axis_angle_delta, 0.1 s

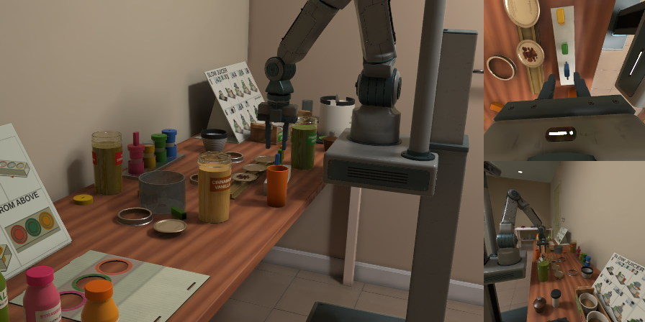R 322 156 135, 1 0 -100, -99 -11 -1, 36. Base. Camera -125 1772 569, 31 -91 -28, -94 -33 3

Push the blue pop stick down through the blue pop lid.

position: -0.6 -0.1 -0.3; rotation: -0.02 0.00 1.00 0.5
base: 0.0 0.0 0.0
